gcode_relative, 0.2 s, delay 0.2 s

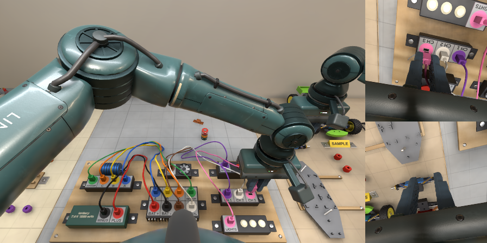R 446 -321 925, 0 -1 -100, 1 100 -1, 25. L 328 -179 873, 0 -1 -100, 1 100 -1, 12. Base. Head 0 43. Camera 112 0 1294, 73 0 -68, 0 -100 0

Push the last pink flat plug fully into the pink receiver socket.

T2 G91 G1 X0.8 Y-0.4 Z-3.8 A0.0 B0.0 C0.0 S0.0
